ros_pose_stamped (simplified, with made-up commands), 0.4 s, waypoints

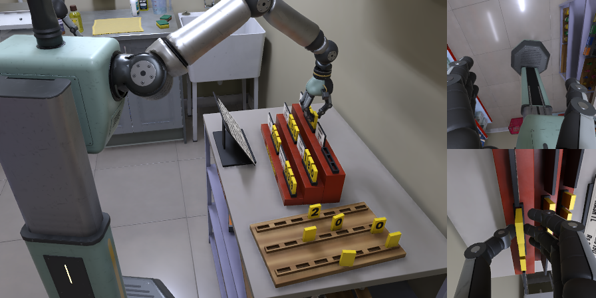R 394 -733 188, -1 3 -100, -18 98 3, 6, tips 0 -15 145, 23 18 147, 0 9 147, -23 18 147. L 382 150 433, 0 0 -100, 0 -100 0, 126, tips 0 76 145, 23 -74 147, 0 -74 147, -23 -74 147. Base. Camera -849 -524 890, 82 8 -57, 9 -100 0
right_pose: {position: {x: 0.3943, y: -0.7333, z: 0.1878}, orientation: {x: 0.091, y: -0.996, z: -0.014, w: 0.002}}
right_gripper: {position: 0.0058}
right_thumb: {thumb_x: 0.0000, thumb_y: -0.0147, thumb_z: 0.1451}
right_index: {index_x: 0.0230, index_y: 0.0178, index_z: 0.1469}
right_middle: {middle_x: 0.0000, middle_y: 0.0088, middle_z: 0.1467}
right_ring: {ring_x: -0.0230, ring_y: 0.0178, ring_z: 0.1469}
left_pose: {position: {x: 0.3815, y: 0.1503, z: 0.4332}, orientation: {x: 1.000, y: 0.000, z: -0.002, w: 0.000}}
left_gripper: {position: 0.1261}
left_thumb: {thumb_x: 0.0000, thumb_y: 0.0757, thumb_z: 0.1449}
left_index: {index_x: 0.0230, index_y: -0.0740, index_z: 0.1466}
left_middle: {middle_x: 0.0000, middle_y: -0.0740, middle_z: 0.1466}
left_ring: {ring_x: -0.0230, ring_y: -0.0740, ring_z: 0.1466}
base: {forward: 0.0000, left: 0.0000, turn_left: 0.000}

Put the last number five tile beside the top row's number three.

right_pose: {position: {x: 0.3945, y: -0.7334, z: 0.1795}, orientation: {x: 0.091, y: -0.996, z: -0.013, w: 0.002}}
right_gripper: {position: 0.0000}
right_thumb: {thumb_x: 0.0000, thumb_y: -0.0093, thumb_z: 0.1432}
right_index: {index_x: 0.0230, index_y: 0.0184, index_z: 0.1466}
right_middle: {middle_x: 0.0000, middle_y: 0.0008, middle_z: 0.1432}
right_ring: {ring_x: -0.0230, ring_y: 0.0184, ring_z: 0.1466}
left_pose: {position: {x: 0.3815, y: 0.1502, z: 0.4332}, orientation: {x: 1.000, y: 0.001, z: -0.001, w: 0.000}}
